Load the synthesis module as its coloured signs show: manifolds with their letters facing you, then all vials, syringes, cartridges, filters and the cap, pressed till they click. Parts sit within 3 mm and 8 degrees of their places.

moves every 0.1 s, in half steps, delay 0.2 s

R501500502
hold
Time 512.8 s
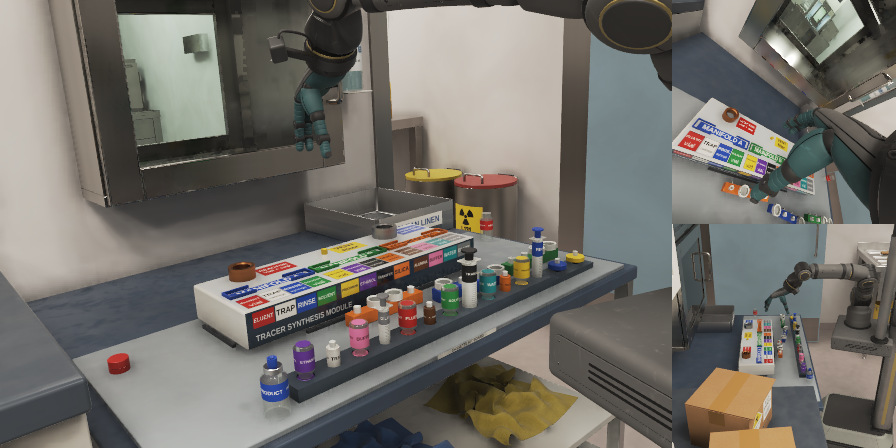C514 R491521448500600500467500594081t513490603i520589604m505590605e565484378

Ri501500500
Rm501500500
Ri502500500m502500500
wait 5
B501499505
B505495518
R503498503 B510490537
B515485554
B518483565
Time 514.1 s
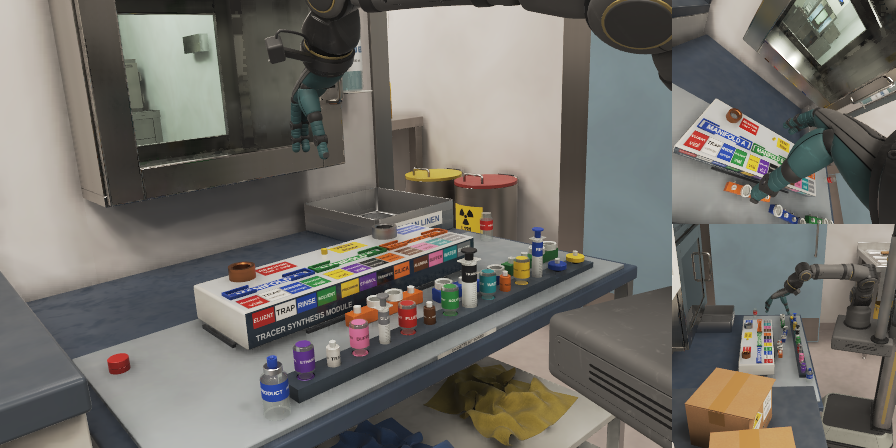C514 R490521445500600500464500593081t513490603i520589604m505590605e566484378

B519482570
B519482569
B517484562
B513487549
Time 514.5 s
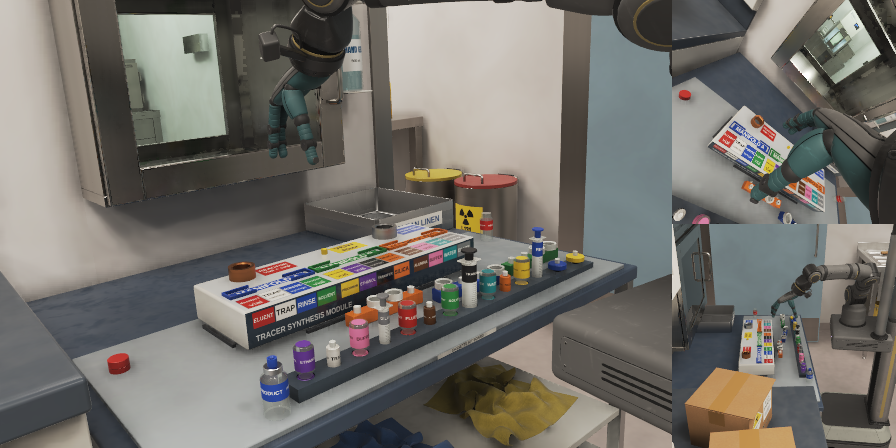C514 R484521431500600500448500585081t513490603i520589604m505590605e571484378

B508492531
hold
hold
hold
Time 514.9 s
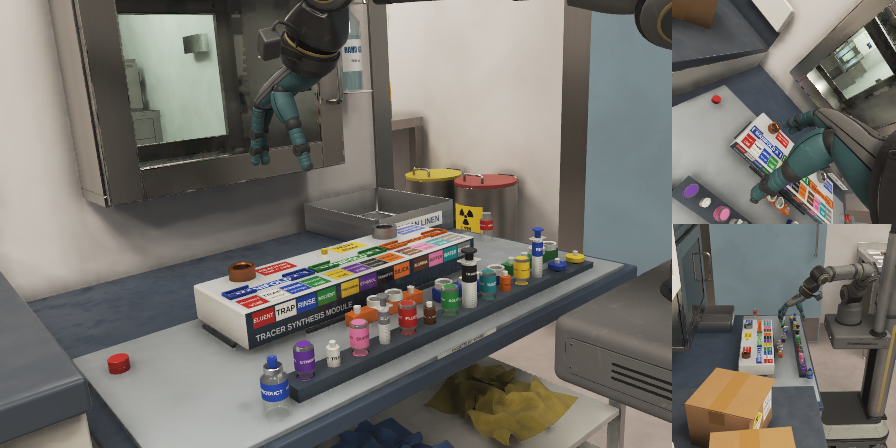C514 R482521421500600500438500578081t513490603i520589604m505590605e575484379

hold
hold
R506498508500506500500t500503501i500494501m500496500
R516498513500512500500t500509501i500488501m500491500
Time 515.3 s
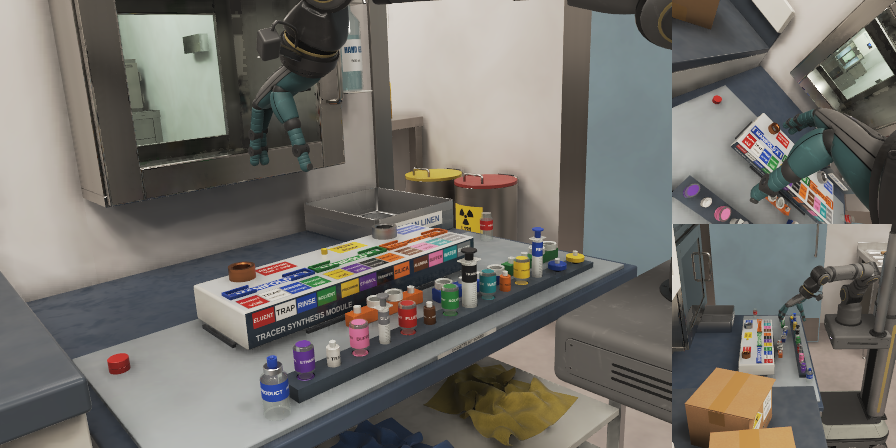C514 R482521421500600500438500578081t513490603i520589604m505590605e575484379

R528500524500524500500t500511501i500486501m500488500
R540500532500534500500t500512500i500489500m500488500
R546500540500542500500t500511500i500489500m500488500
R550498542500546500500t500511500i500489500m500488500
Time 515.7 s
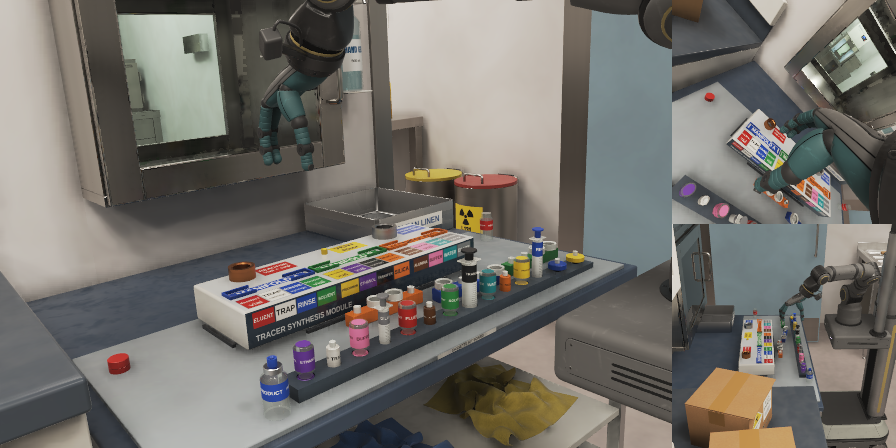C514 R485520424500600500445500584065t513499605i520575606m505579605e575484378

R553500542500546500500t500512500i500494500m500488500
R553500542500546500500t501515499i500494499m500494499
R551500543500546500500t500499500i500497500m500499500
R551498543500548500500t500501500m500498500
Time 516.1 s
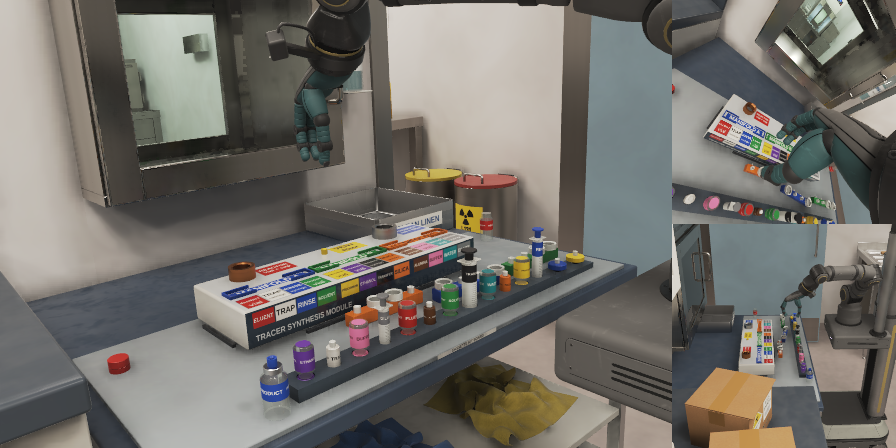C514 R493521430500600500469500595039t513513605i520565606m505564605e576486376

R551500543499548498500t501515496i499492498m500491498
R553498545499548498500t500502500i500500499m500498500
R553500545500546500500i500502500
R551498543500546500500
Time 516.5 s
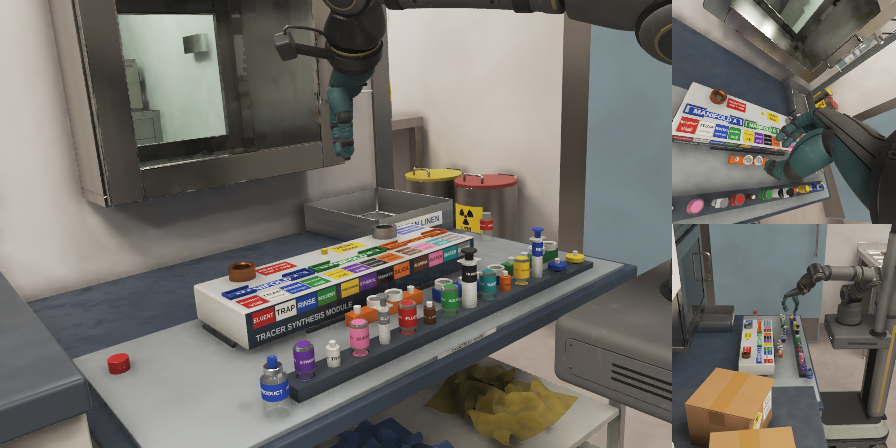C514 R502521437500600500497500600023t513523603i519558604m505559604e574488375

R551500543500546500500
R551500543500546497500
R551500543502546499500
R551500543500546500500
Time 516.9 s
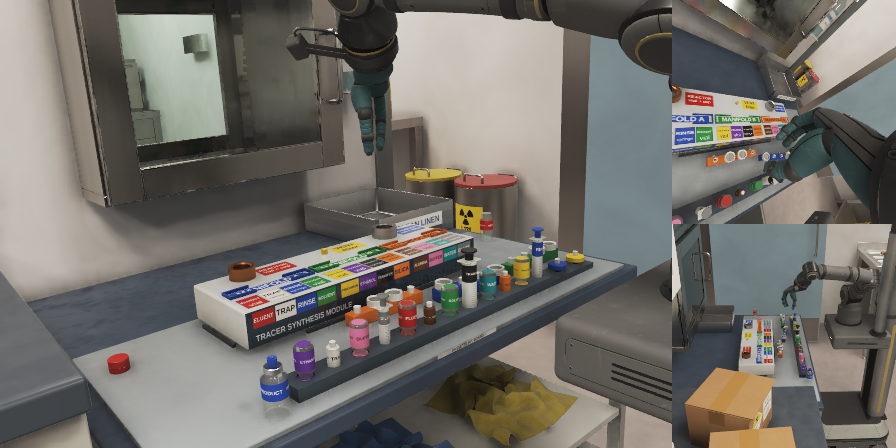C514 R511521445499600500525500597032t513517605i520562605m505562605e572490376

R551500543500546500500
R553504542500546500500
R553510542500546500500
R553520542500548500500
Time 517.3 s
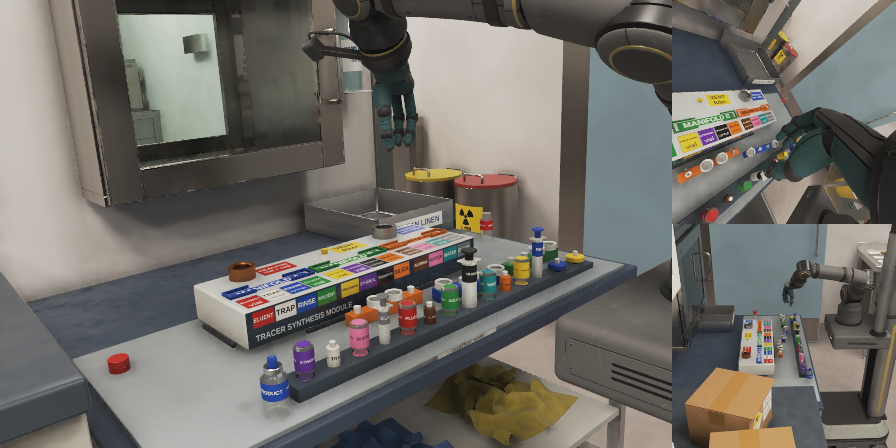C514 R520521452500600500550500586032t513517605i520562605m505562605e568491378

R553532545500548500500
R551542543499548498500
R551546543500546500500
R551548543500546500500
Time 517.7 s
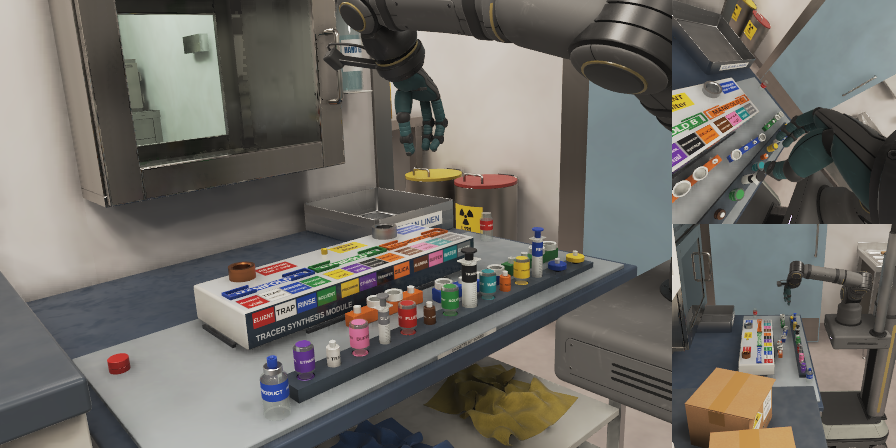C514 R529525459500600500573500569032t513517605i520562605m505562605e564493382

R551548543500546500500
R551548543500546500500
R554546543500546500500
R553546542500546500500
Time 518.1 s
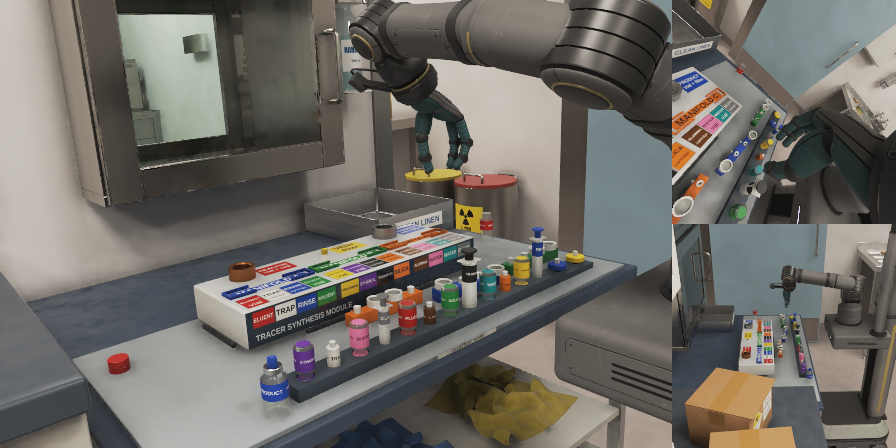C514 R537533466500600500589500546032t513517605i520562605m505562605e559497387

R553546542500546500500
R551548543500546500500
R554548543500546500500e482508557
R553548542500546500500e487502560
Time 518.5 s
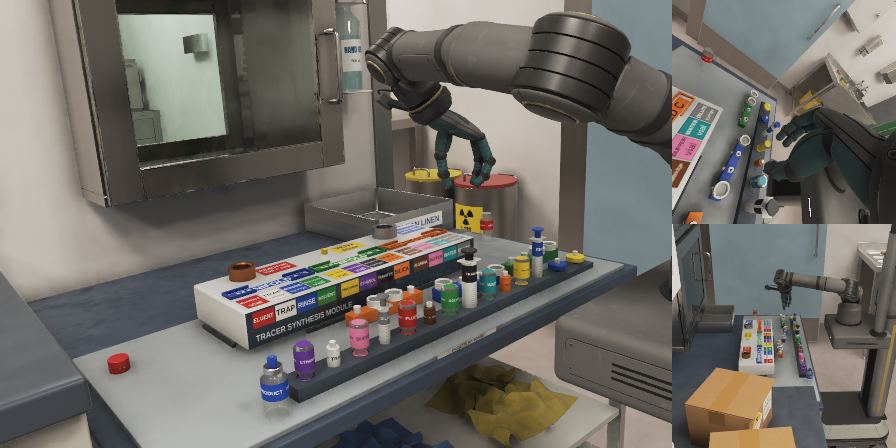C514 R546541473500600500598500520032t513517605i520562605m505562605e555500394

R553546542500546500500
R553546542500546500500
R551546543500546500500e493506570
R551548543500546500500e499502574
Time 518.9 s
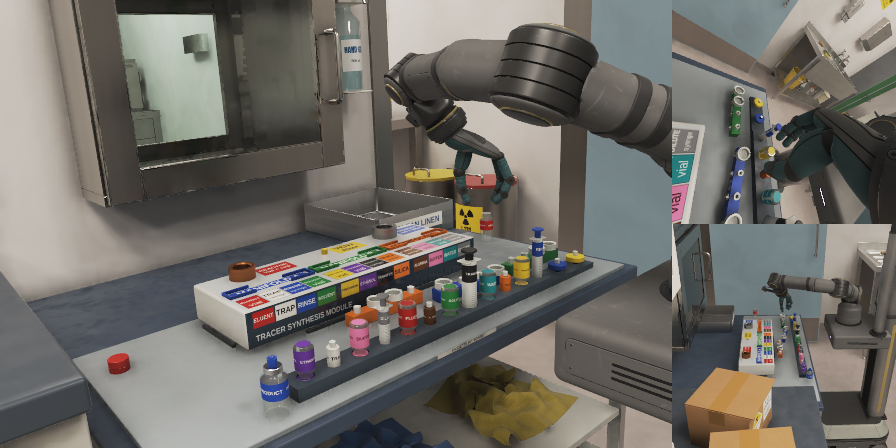C514 R555550480500600500600500492032t513517605i520562605m505562605e552502404

R551548543500546500500
R553548542500546500500e504508577
R553546542500546500500e510506578
R553546542501546502500
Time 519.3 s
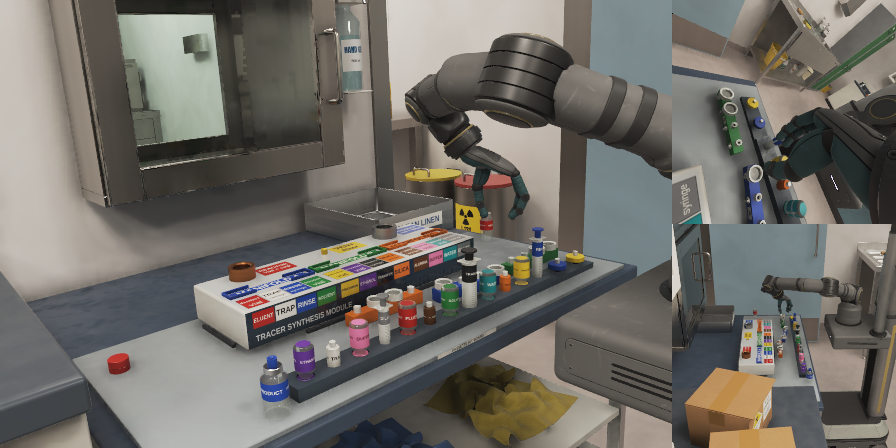C514 R564558488500600500594500465032t513517605i520562605m505562605e551503416

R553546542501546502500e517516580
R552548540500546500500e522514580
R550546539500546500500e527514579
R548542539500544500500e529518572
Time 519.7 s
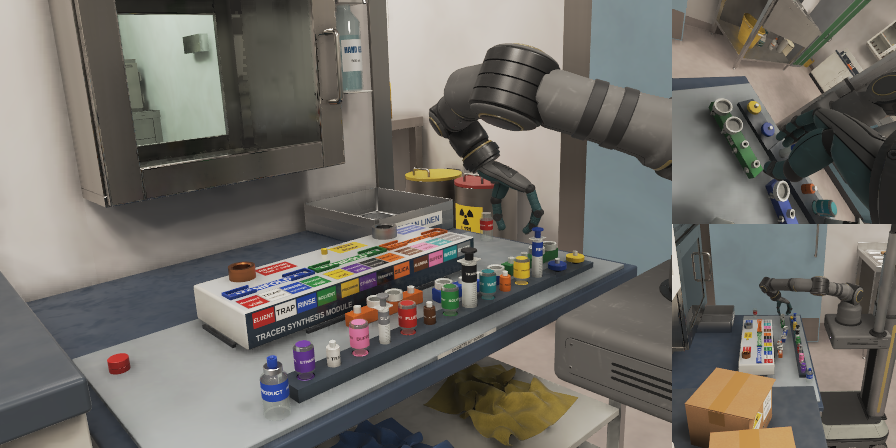C514 R572566495500600500580500440032t513517605i520562605m505562605e552505430

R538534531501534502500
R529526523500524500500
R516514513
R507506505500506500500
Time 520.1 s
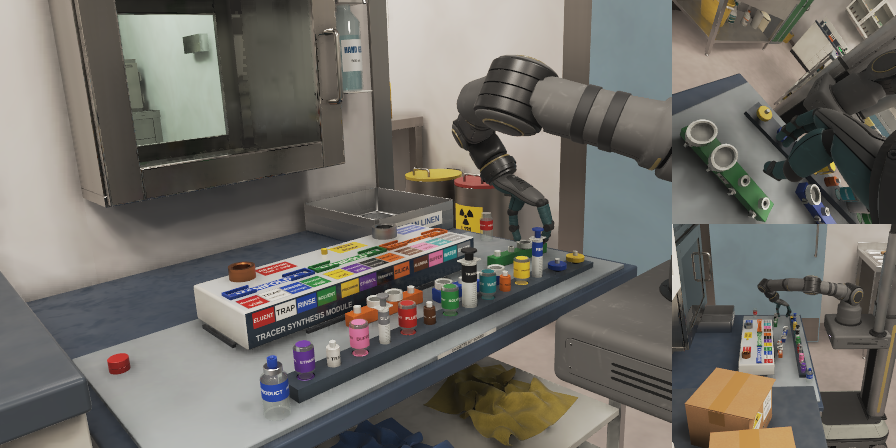C514 R580573501500600500563500423032t513517605i520562605m505562605e557508443

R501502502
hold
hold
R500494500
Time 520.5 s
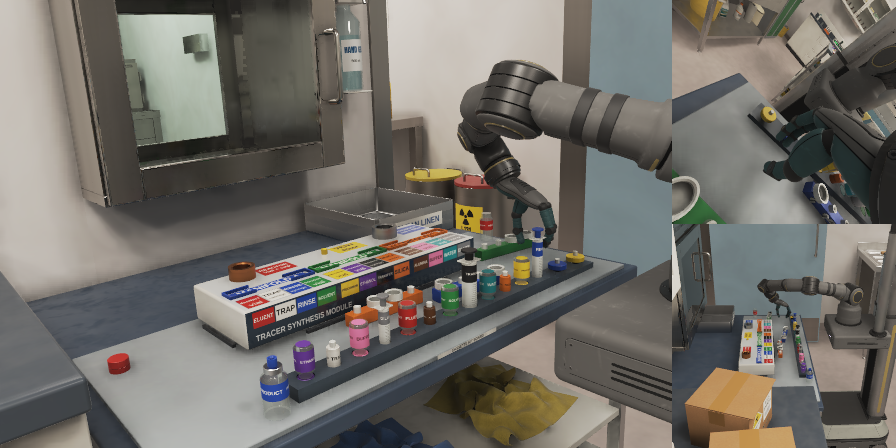C514 R581575502500600500560500420032t513517605i520562605m505562605e558510446

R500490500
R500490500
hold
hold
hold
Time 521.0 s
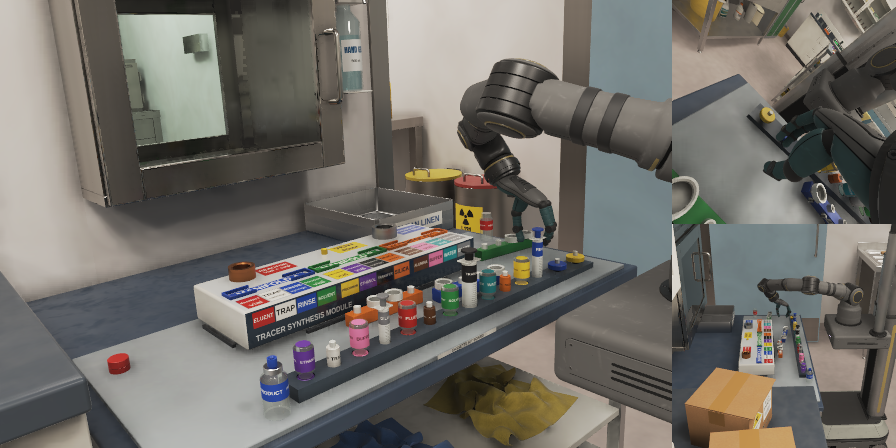C514 R581574502500600500560500420032t513517605i520562605m505562605e558509446

B500496500
B500484500
B500467500
B499453500
B499445500
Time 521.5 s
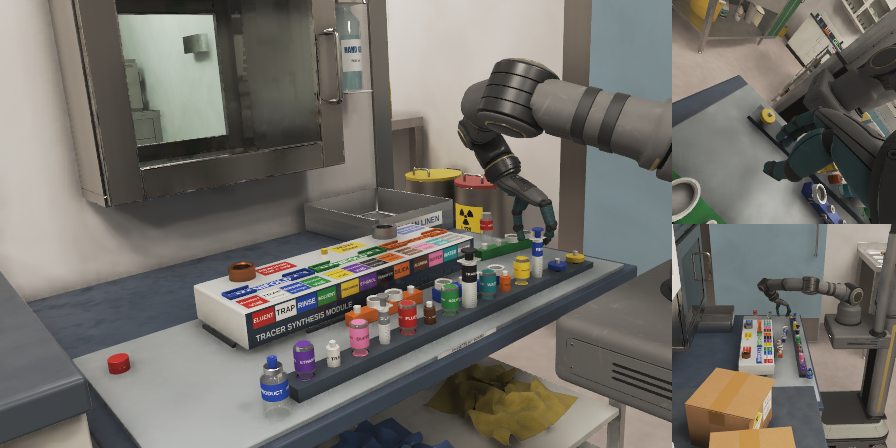C514 R582573503500600500560500420032t513517605i520562605m505562605e560509447

R503498500 B499446500
B500454500
B500469499
hold
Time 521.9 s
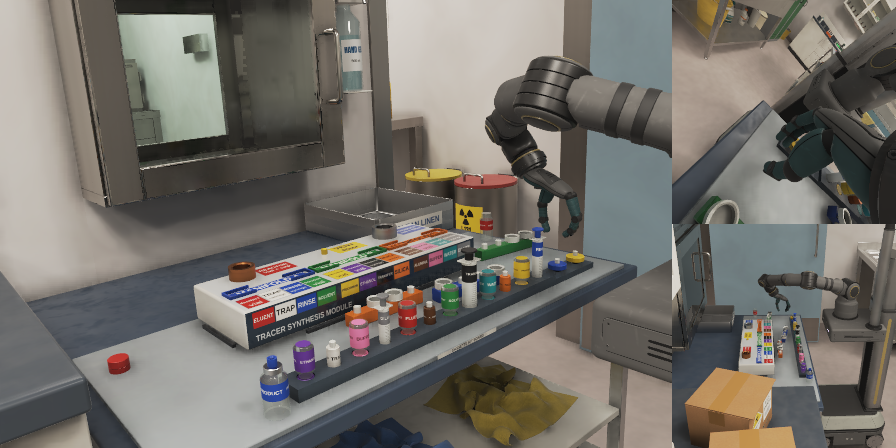C514 R599573516500600500560500420032t513517605i520562605m505562605e576509459

hold
hold
hold
hold
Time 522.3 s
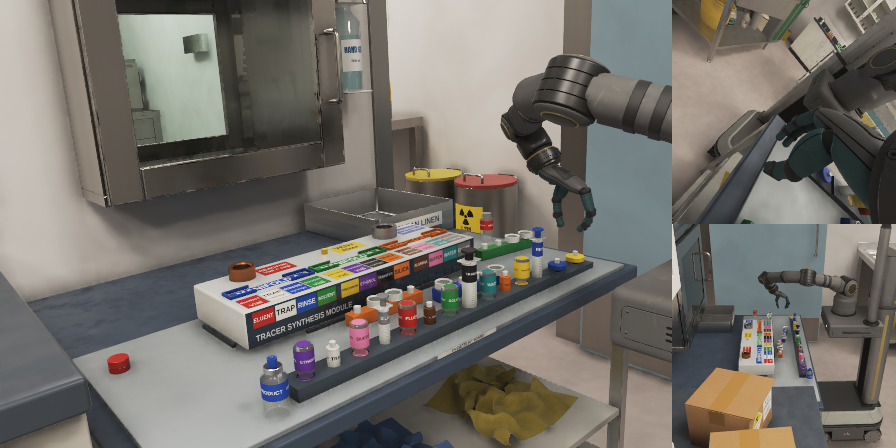C514 R606573521500600500560500420032t513517605i520562605m505562605e582509464

hold
R500500500
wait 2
R486500499500502500500
R468500496500504500500
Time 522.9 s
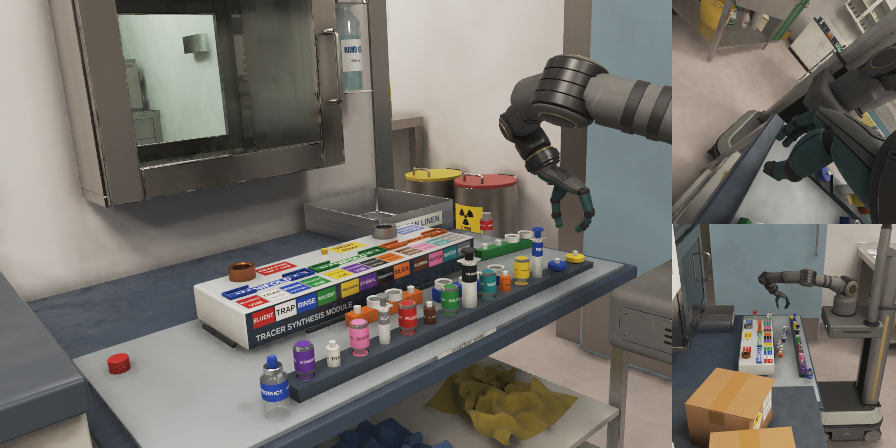C514 R605573520500600500560500420032t513517605i520562605m505562605e582509464

R434500492500506500500
R407500488500510500500e499496496
R388498487500512500500e502496499
R385498486501512502500
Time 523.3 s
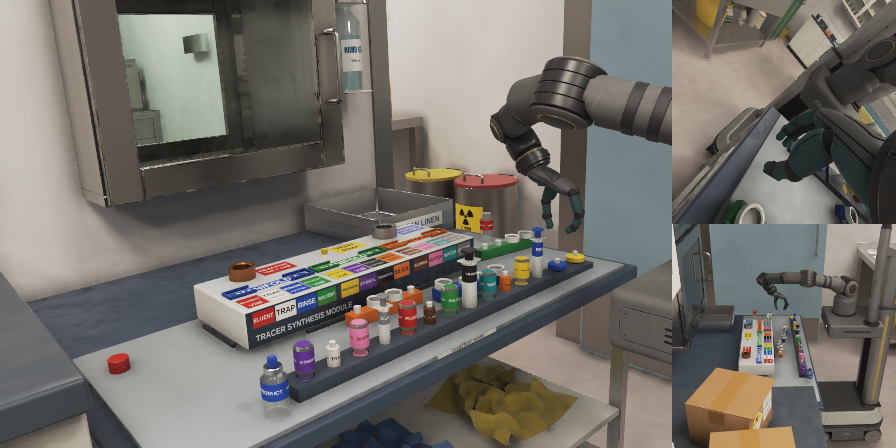C514 R598573519500600500558500419032t513517605i520562605m505562605e581510463

R406502490501510502500
R433508491500508503500
R465508495
hold
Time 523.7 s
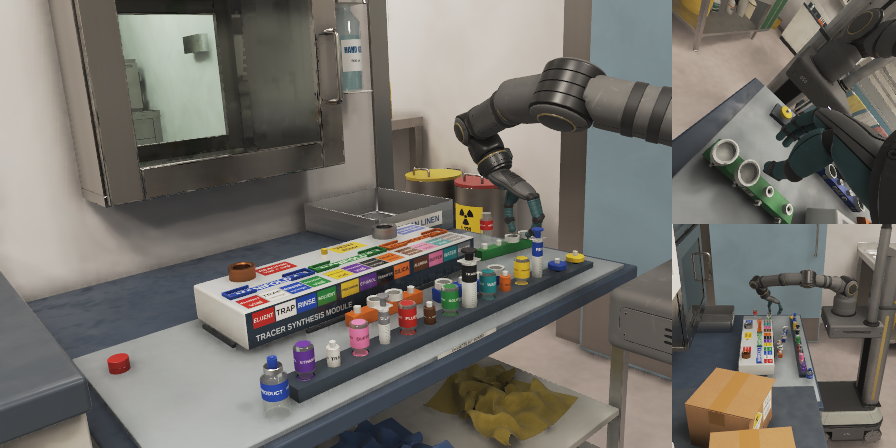C514 R580574517501600500552500415032t513517605i520562605m505562605e581510463

hold
R501500502500500500500
hold
hold
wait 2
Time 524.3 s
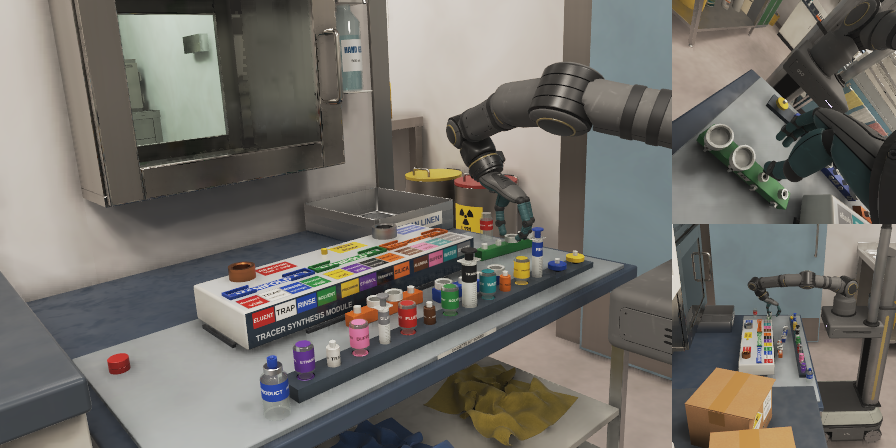C514 R577575517500600500551500414032t513517605i520562605m505562605e581512464

R500498513
R498498525
R497498537500502500500
R495500538
R496500527
hold
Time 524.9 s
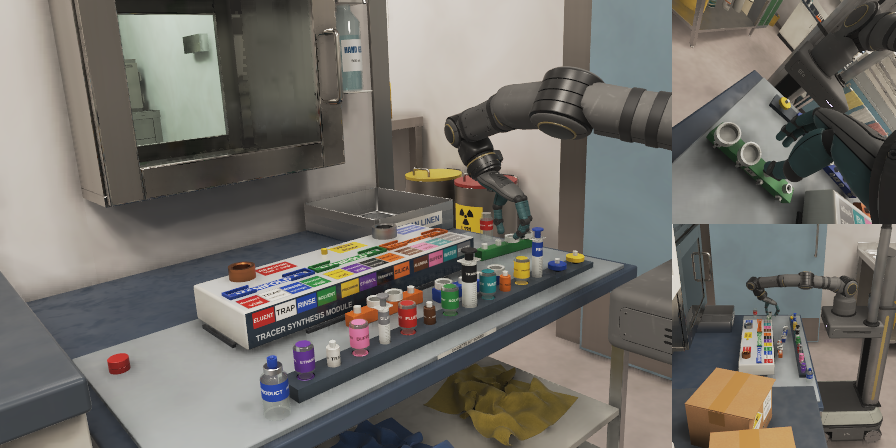C514 R576574520500600500551500414032t513517605i520562605m505562605e583514468

hold
R501500502
hold
hold
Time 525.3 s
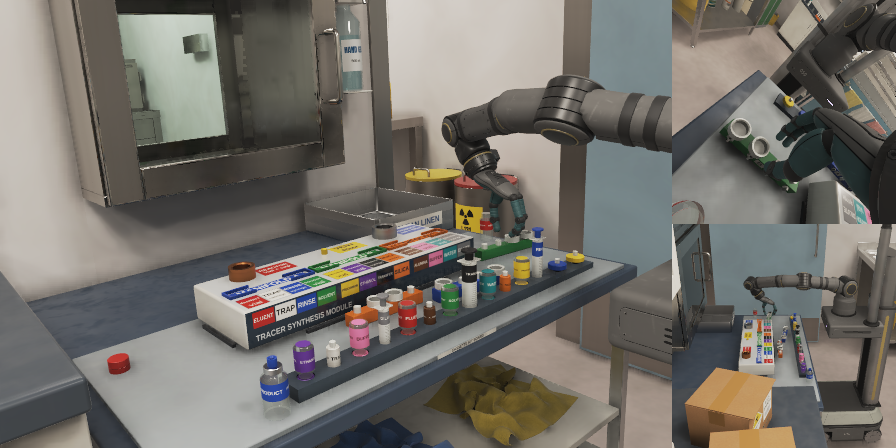C514 R576575523500600500550500414032t513517605i520562605m505562605e585516471

hold
R500516500
R500530500
R500540500
R501534502t500503500i500498500m500497500
R501524502t500506500i500496500m500495500
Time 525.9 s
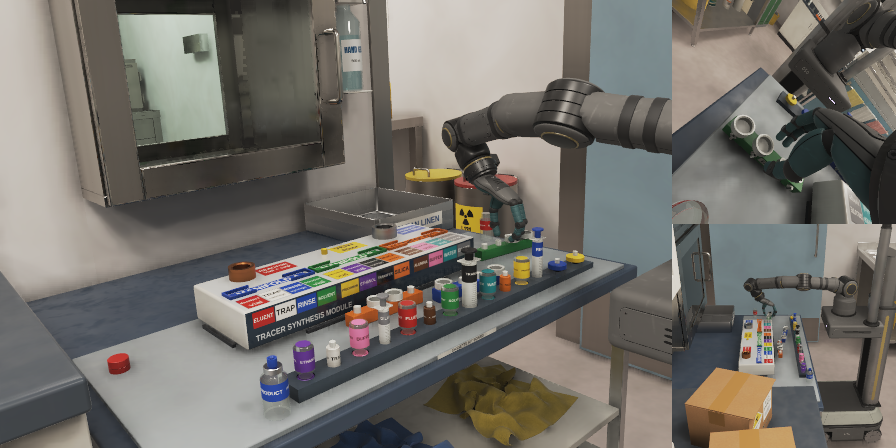C514 R576578523500600500551500414032t513517605i520562605m505562605e585518472

R500514500
Rt500505500i500496500m500495500
Rt500504500i500496500m500495500
Rt500504500i500496500m500495500
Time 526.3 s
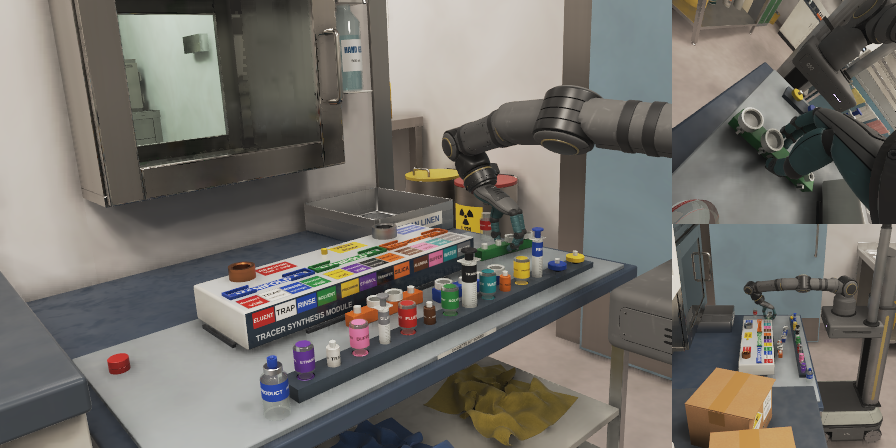C514 R576582523500600500550500414023t513522605i520558605m505557605e585520472

R501498502t499500500i500496500m500499500
Ri500496500m500501500
Rt500505499i500499500m500497499
Rt501515496i500496499m500493498
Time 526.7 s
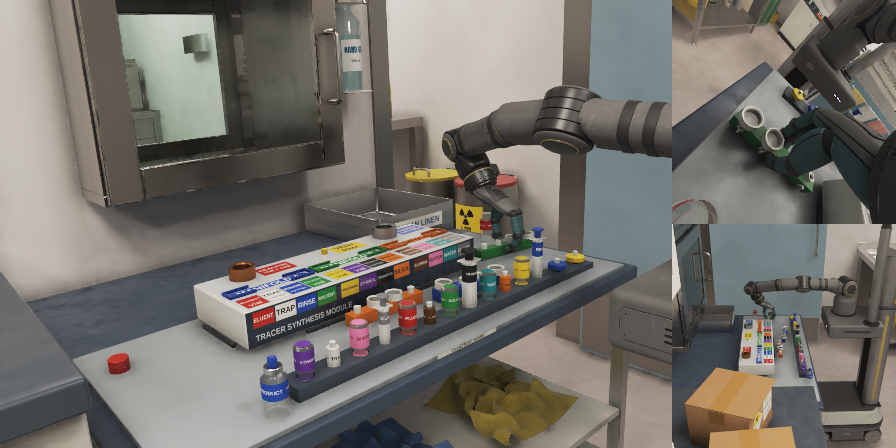C514 R575582523500600500551500414018t513523605i520554605m505554606e585520472

Rt502523492i499492497m500489496
Rt503524491i498490496m499488495
Ri498489496
hold
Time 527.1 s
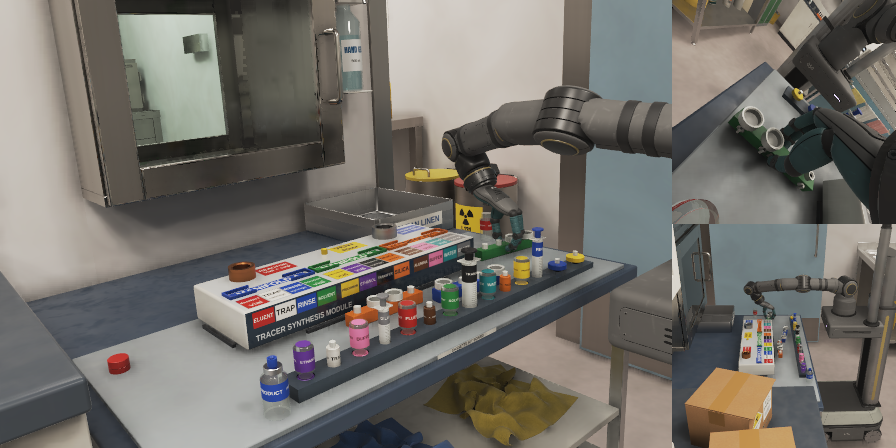C514 R576582523500600500550500414015t513526604i520554605m506553605e585520472

R502496499
R499482496500494500500m500488495
R494462489500488500500
R486432483500476500500
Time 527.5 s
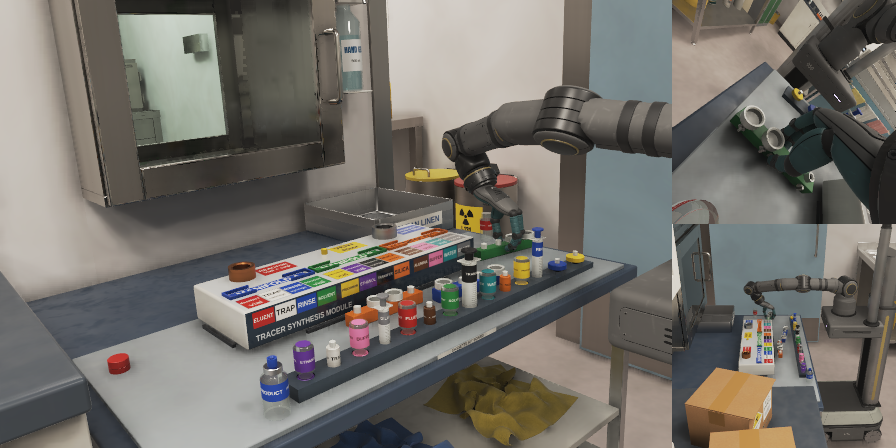C514 R576582523500600500551500414015t513526604i519553605m505553605e585520472

R480408475500466500500
R476406471500458500500
R475420466500456500500e479452447
R472452466500454500500e479464447
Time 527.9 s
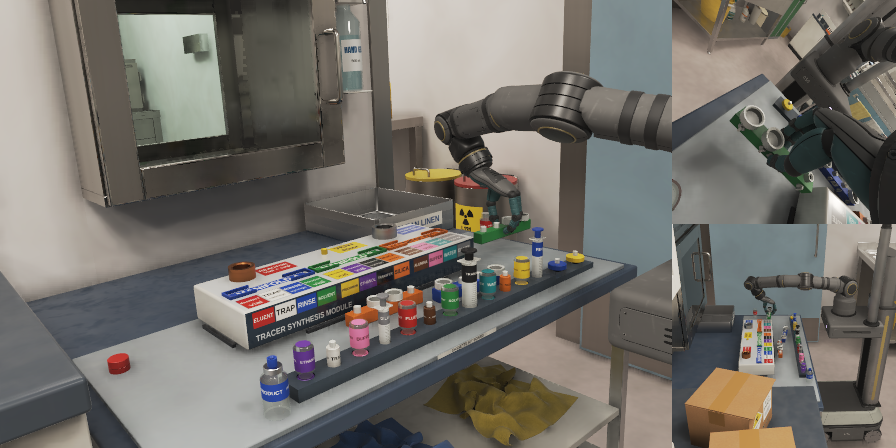C514 R573570520500600500563500422015t513526604i519553605m506553605e582515467

R473476468500454500500e479474447
R472492469499454498500e481484448
R472498469499454498500
R469500469499454498500
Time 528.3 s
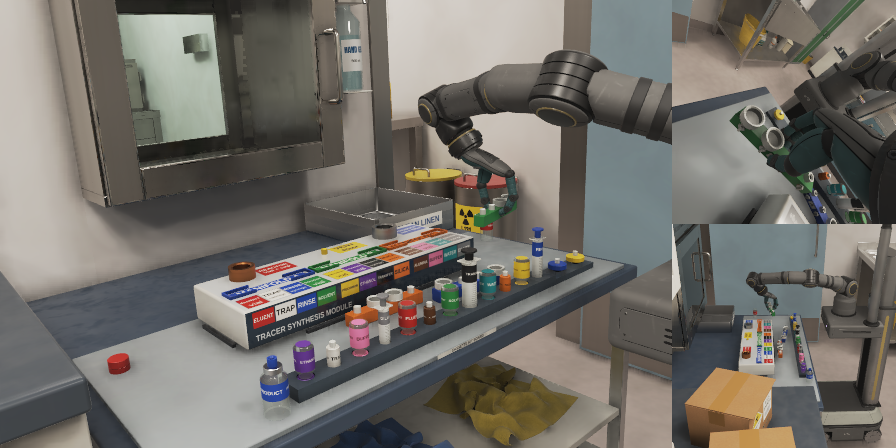C514 R568562514499600500582501442014t513526604i519553605m506553605e579508458

R469500469500454500500
R469498471500454500500
R469498471500454500500
R467498473500454500500
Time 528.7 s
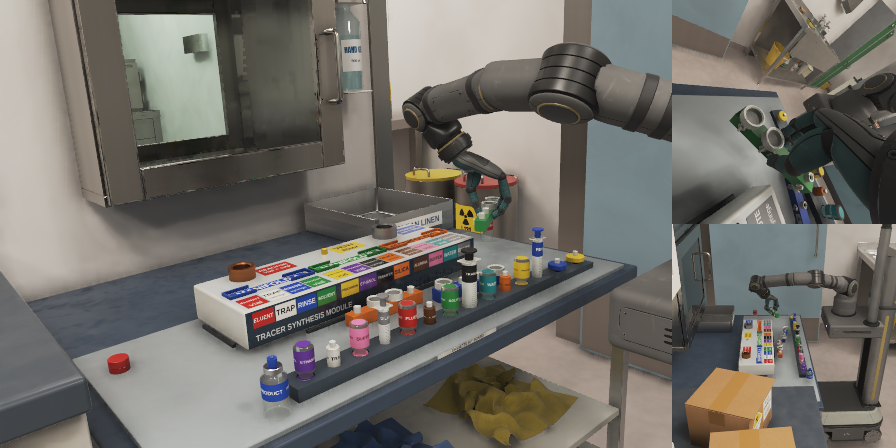C514 R563562509500600500594500467014t513526604i519553605m506553605e576506449

R467498473500454500500
R467498473500454500500
R467500473500454500500
R467500476500454500500
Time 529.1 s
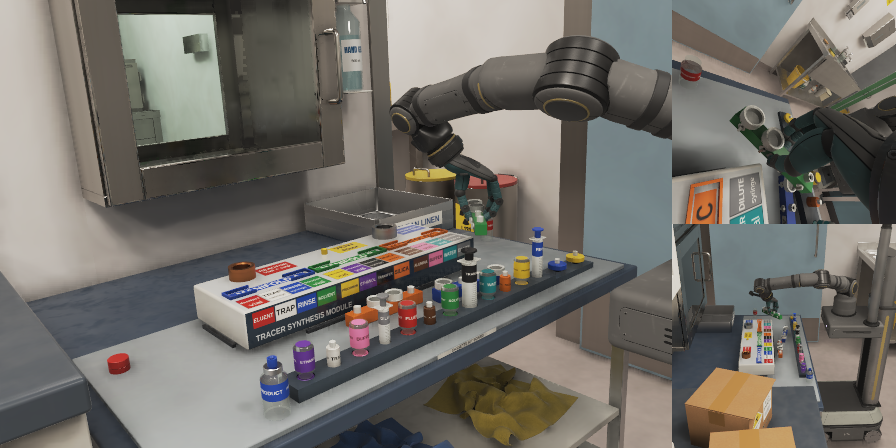C514 R557562504500600500600500494014t513526604i519553605m506553605e574504440

R465500477500454500500e505484459
R465498477500454500500
R464498475500454500500
R464498478500454500500
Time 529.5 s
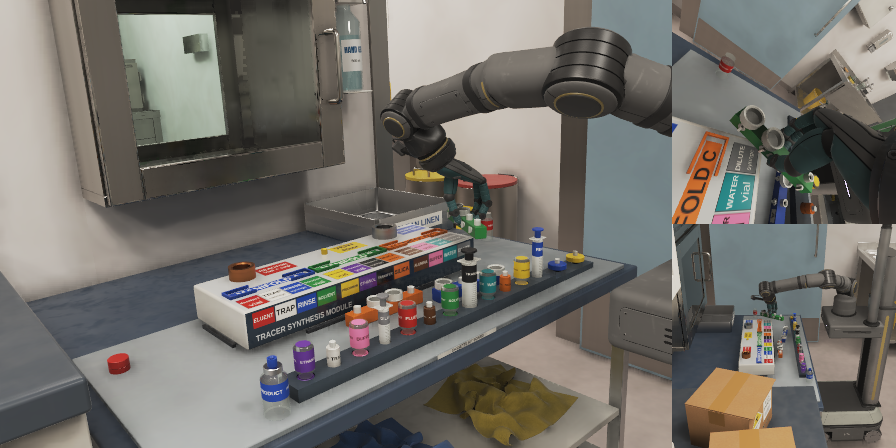C514 R551562499500600500598500522014t513526604i519553605m506553605e574503432

R464500478498454501500t501523491
R463500481498454501500
R462500479500454500500
R461498481501454502500
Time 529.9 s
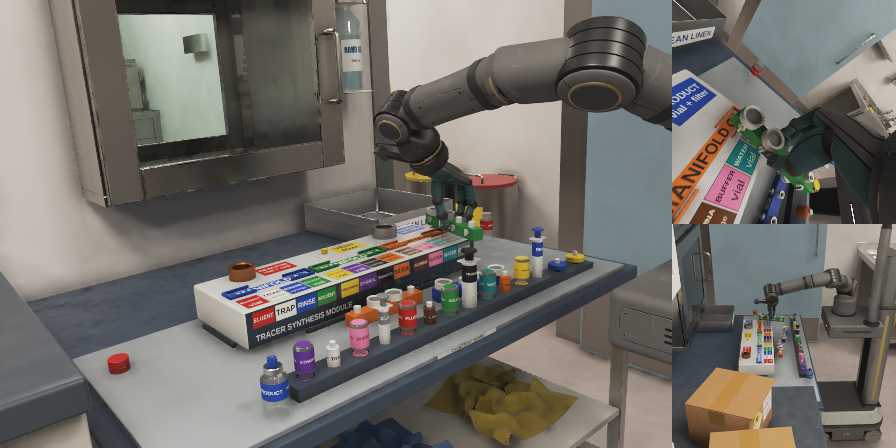C514 R545562495500600500588500548014t513526604i519553605m506553605e576500425

R461498481501454502500
R462498482501454502500
R463498484500454500500
R463498484500454500500e513484484
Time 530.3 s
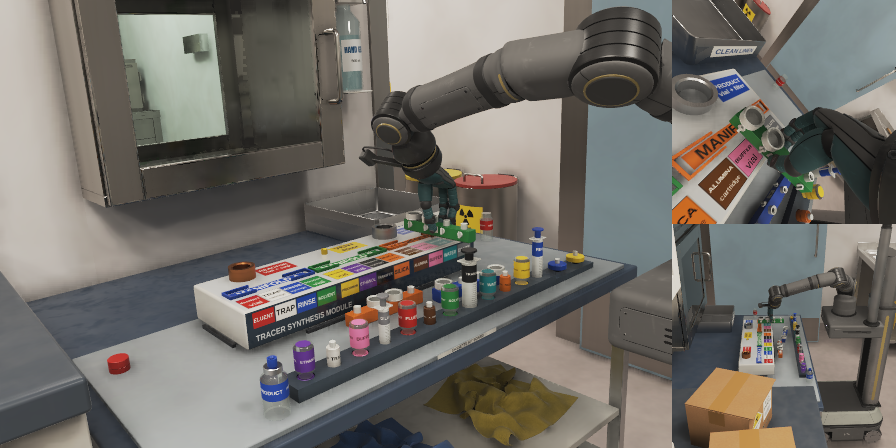C514 R538562492500600500572500570014t513526604i519553605m506553605e577499420

R462498485500454500500
R460498486500454500500
R460500486500454500500
R460500486498454501500
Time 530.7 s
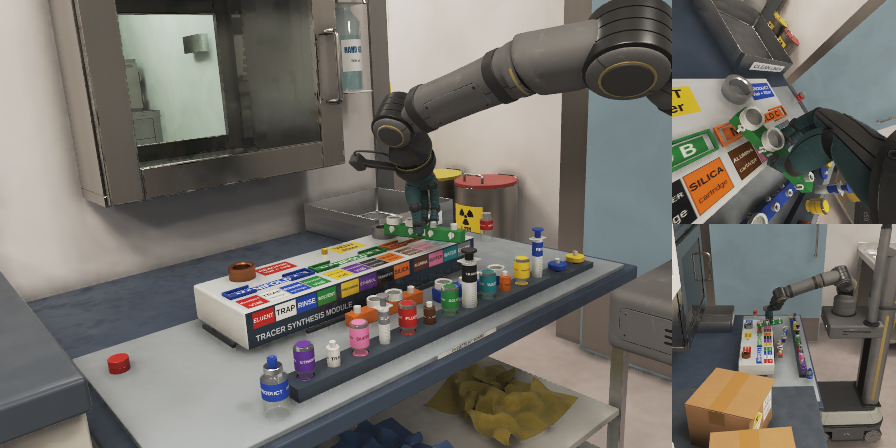C514 R531562489500600500550500587014t513526604i519553605m506553605e579496416

R460500486498454501500
R459498488500454500500
R460498489500454500500
R460498489501454502500
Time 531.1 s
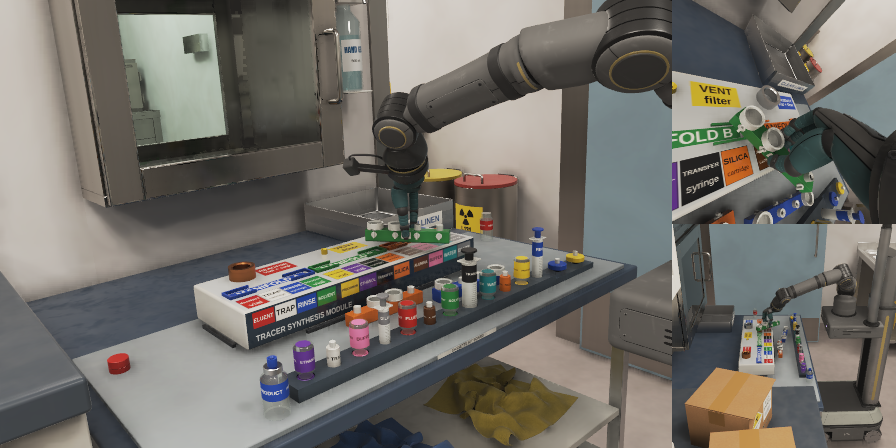C514 R524562486500600500524500597014t513526604i519553605m506553605e581494415

R460498489500454503500
R458498490501454502500
R458498493500454500500
R458500493500454500500
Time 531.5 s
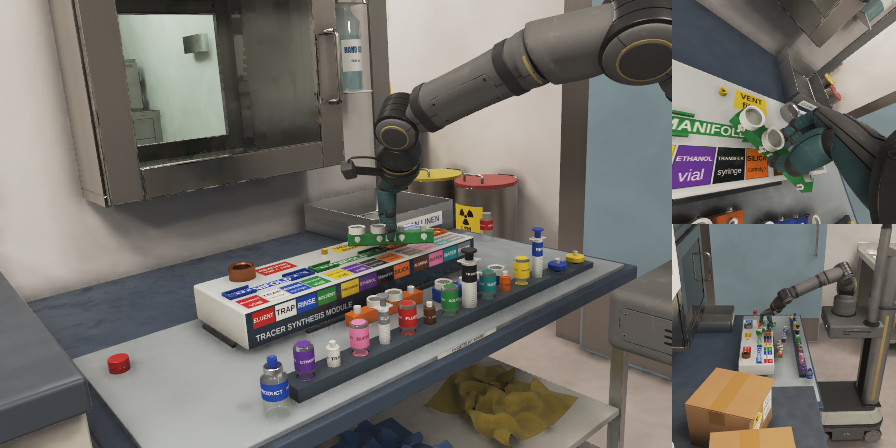C514 R517562484500600500496500600014t513526604i519553605m506553605e582492414

R458498493498454501500
R458498493498454501500
R458498493500454500500e498496520
R459498495500456500500e497500518
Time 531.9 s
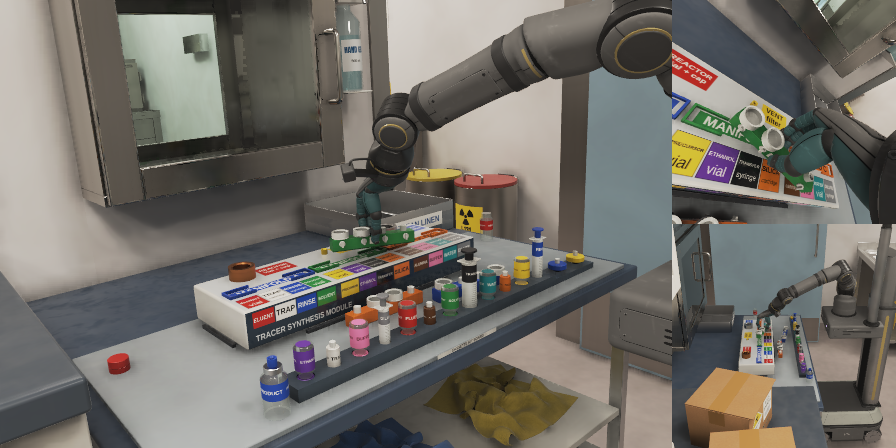C514 R509562482500600500469500595014t513526604i519553605m506553605e583491417

R462500495500458500500e494502518
R469498497498466501500e496502517
R479500499498476501500
R489504499501486502500
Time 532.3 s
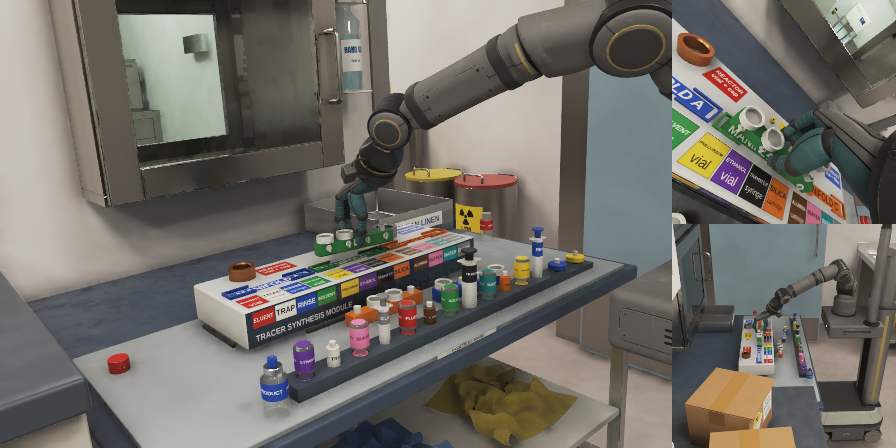C514 R502562481501600500445500584014t513526604i519553605m506553605e582490421

R496512501
R500514500500498500500e495510494
R501510502e494510492
Re496508493
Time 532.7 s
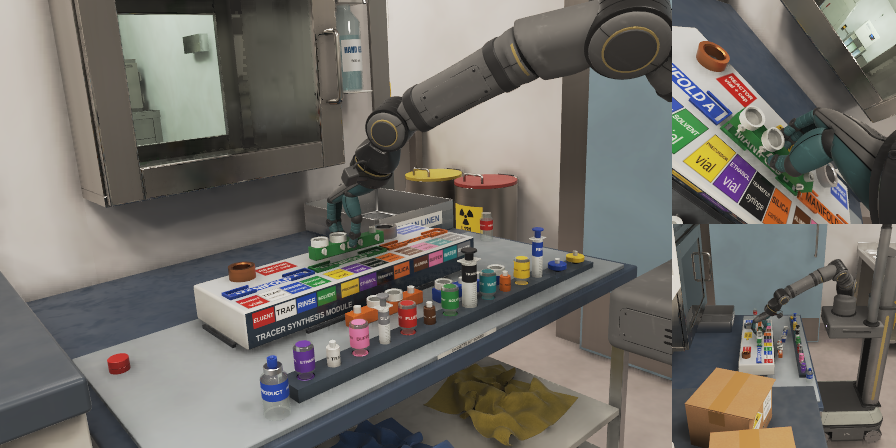C514 R500563480500600501438500579014t513526604i519553605m506553605e581491422

hold
hold
hold
Rt502522492m499487494
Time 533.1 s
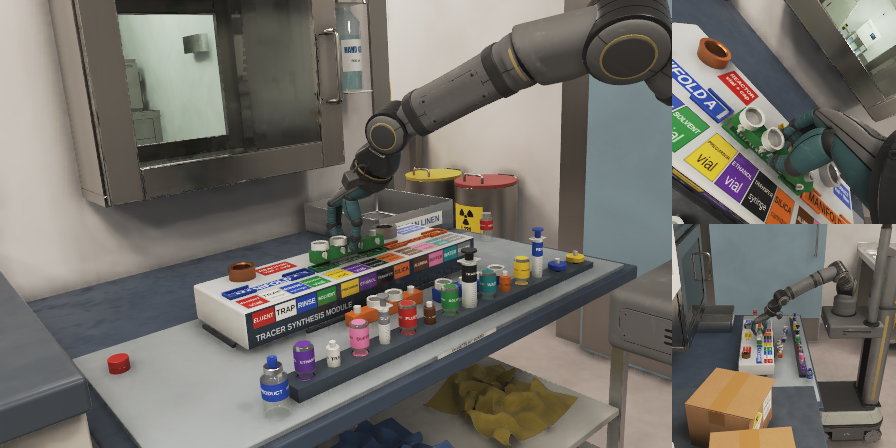C514 R500564480500600500438500579014t513526604i519553605m506553605e581492421

hold
hold
R503498503
hold
hold
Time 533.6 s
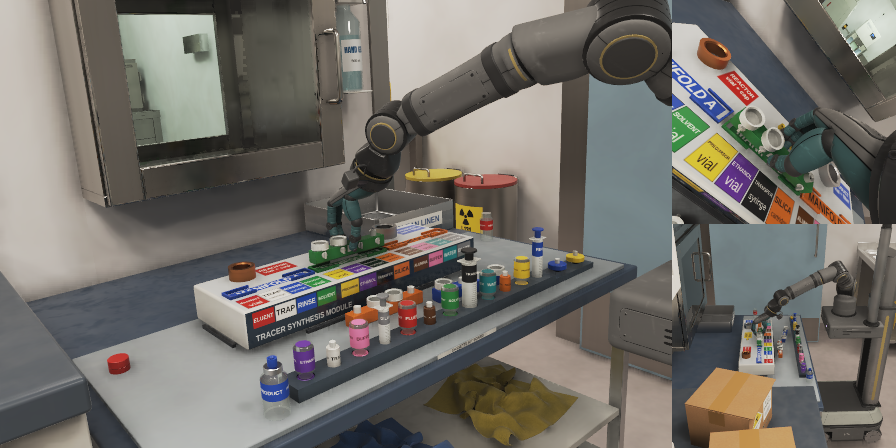C514 R500564480500600500438500579015t513526605i519553605m505553605e581492421

hold
R501504502500498500500
R501508504500496500500
R502514506e494506499
R501514504e493510495
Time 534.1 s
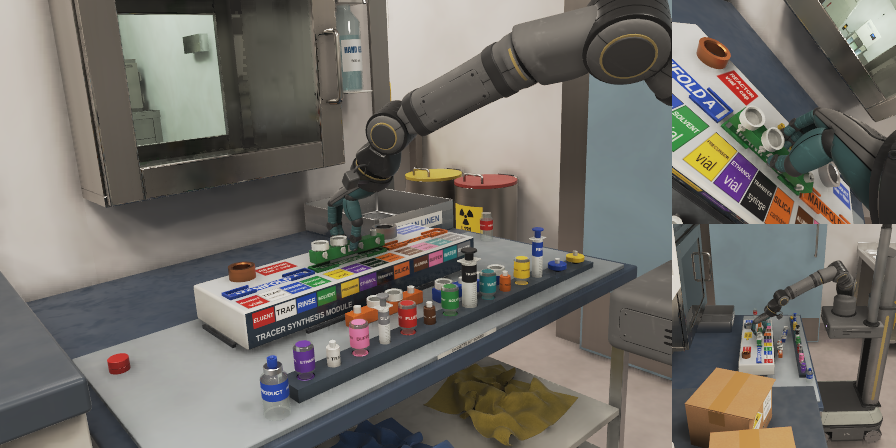C514 R500564481500600500438500578015t513526605i519553605m505553605e581492421

Re495508494
hold
R503500503
hold
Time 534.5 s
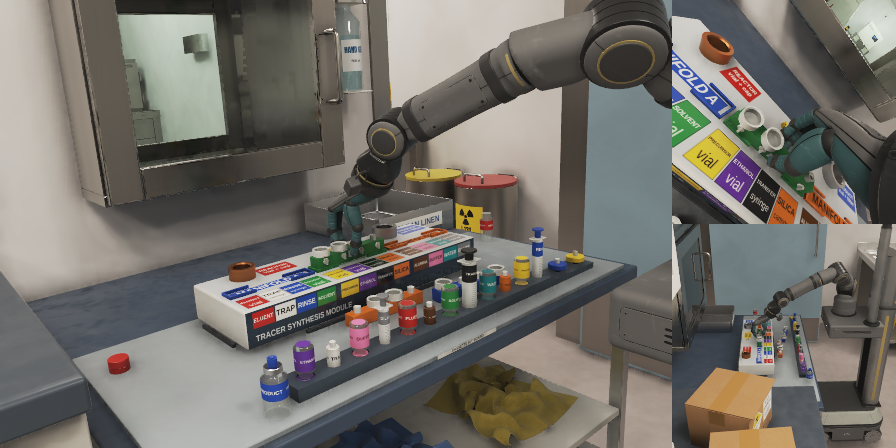C514 R500567481500600500437500578014t513526605i519553605m505553605e580493421

hold
R501508502t502525489i499489496
R501516502t502527489i499488496m499486493
R501524502t502527488
R501530502
R501530502
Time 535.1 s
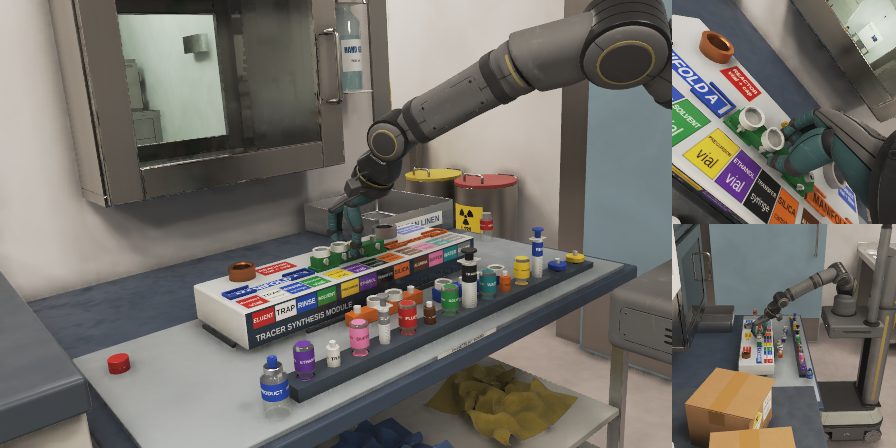C514 R500567481500600500437500578014t513526604i520553605m505552605e580494421

Rt503528488i498488496m500487495
hold
hold
R503510500t501515495i499494498m500493497
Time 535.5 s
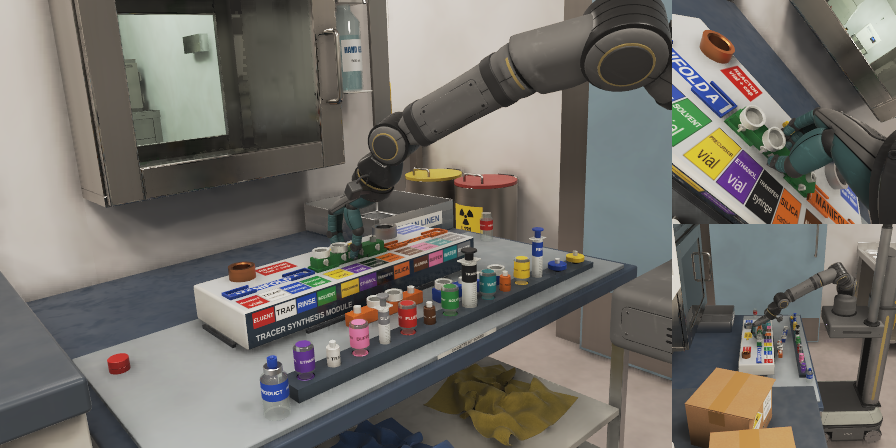C514 R500568481499600501437499578014t513526604i520552605m505552604e579494421

R503496500t500501500i501500500m500499500
R503494500499500498500t500499500i500501500m500501500
Rt500499500i500501500m500501500
R501496502t500498500i500502500m500501500
R501492502t500501500i500499500m500499500
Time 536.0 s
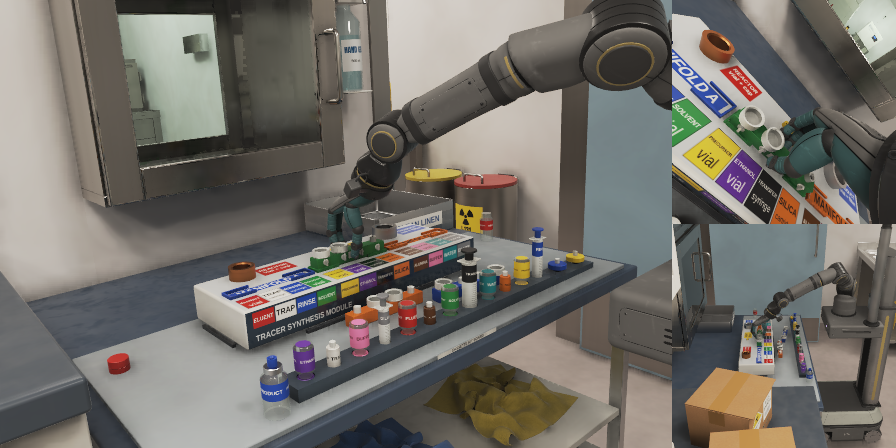C514 R500567481500600500437500578018t513524605i520554605m505554605e580494421

R503468500500502500500t500494500i500505500m499505500
R506442501500504500500t500493500i500508500m500509500
R510432497i500507500
R517440496500500500500m501504500
